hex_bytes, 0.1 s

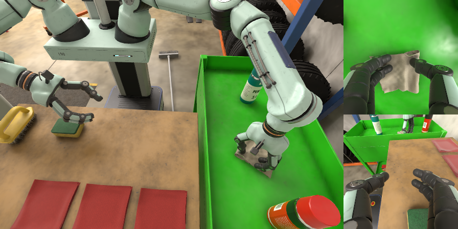R -295 449 376, 82 57 -8, -16 8 -98, 60, tips 0 -42 177, 15 41 178, -15 41 178. L 280 575 239, 2 100 -3, -71 3 70, 44, tips 0 34 176, 15 -33 178, -15 -33 178. Camera 1345, -2 80 60, 100 2 0

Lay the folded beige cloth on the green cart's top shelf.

8008008008008008009B0800800800800800800800800800800800800800800800B5E800800800800800800800800800
